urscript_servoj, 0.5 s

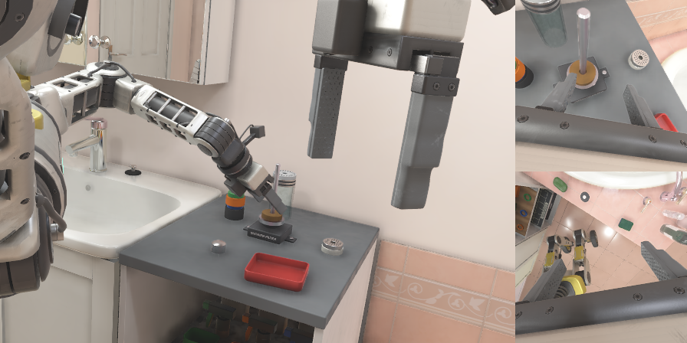R joints 5 134 23 96 -41 107 -159, 310 -347 364, 0 0 -100, 0 -100 0, 110. L joints 106 61 -114 116 47 -65 -98, 535 290 96, 69 16 -70, 23 -97 0, 69. Torso joints 369. Base. Camera 96 -659 453, 38 89 -27, 93 -36 11
servoj([0.0786, 2.3336, 0.4053, 1.6675, -0.7192, 1.8632, -2.7766]) # right
rq_move(0) # right
servoj([1.8539, 1.0590, -1.9818, 2.0270, 0.8218, -1.1333, -1.7099]) # left
rq_move(95) # left
set_torso([0.369])
set_base([0.000, 0.000, 0.0000])

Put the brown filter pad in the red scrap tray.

servoj([0.0806, 2.3332, 0.4051, 1.6691, -0.7197, 1.8633, -2.7758]) # right
servoj([1.7765, 1.0883, -2.0035, 1.8770, 0.7909, -0.9635, -1.8025]) # left
set_base([0.000, 0.000, -0.0003])
